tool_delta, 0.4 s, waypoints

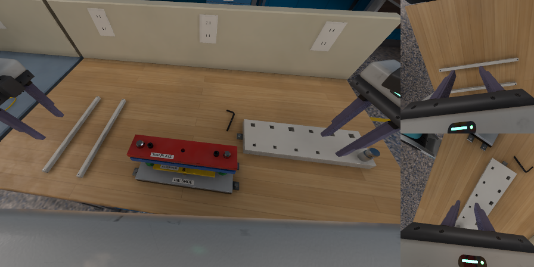R 321 313 187, -2 100 0, -21 0 98, 44. L -449 361 276, 0 100 0, 14 0 99, 73. Camera 449, 0 83 56, 100 0 0

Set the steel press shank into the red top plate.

R386484525500499445500 L500500500500500500500
